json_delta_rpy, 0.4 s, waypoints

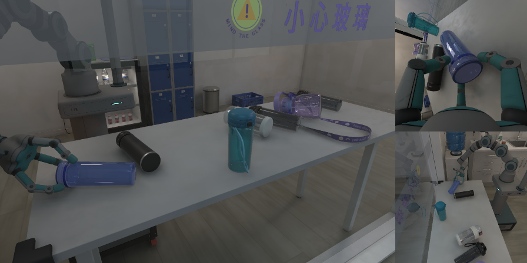R 598 -100 55, 39 81 -44, -20 -40 -90, 74, tips 0 -38 179, 46 26 180, -43 25 180. Camera 1314 -37 434, -82 42 -40, 46 89 -2

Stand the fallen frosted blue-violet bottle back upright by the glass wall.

{"arm": {"position": {"x": 17.8, "y": 35.8, "z": 74.6}, "rotation": {"roll": -23.0, "pitch": 10.7, "yaw": -1.6}, "grip": 0.32, "thumb": {"thumb_x": 0.0, "thumb_y": 2.1, "thumb_z": -0.4}, "index": {"index_x": -7.0, "index_y": -2.4, "index_z": -1.1}, "middle": {"middle_x": 6.3, "middle_y": -2.7, "middle_z": -1.2}}}
